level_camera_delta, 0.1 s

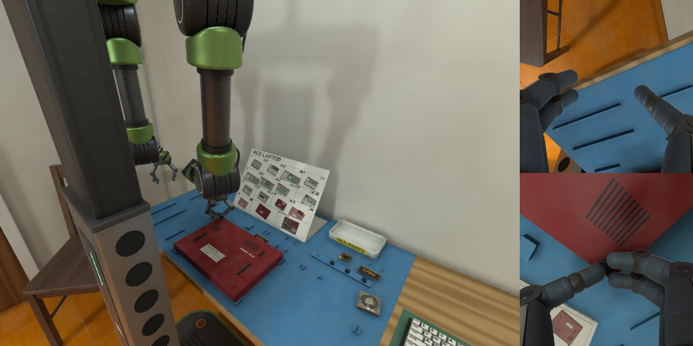R -167 598 867, 8 100 0, -100 8 -5, 2, tips 0 -10 130, 12 9 131, -12 9 131. L -490 545 1132, -1 100 0, 95 0 31, 61, tips 0 39 146, 12 -38 147, -12 -38 147. Base. Camera 652, 0 41 91, 100 0 0

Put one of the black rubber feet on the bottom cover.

R499501501500500500498t500503498i500497499m500497498 L500500500500500500499t500500500i500500500m500500500 B500500500
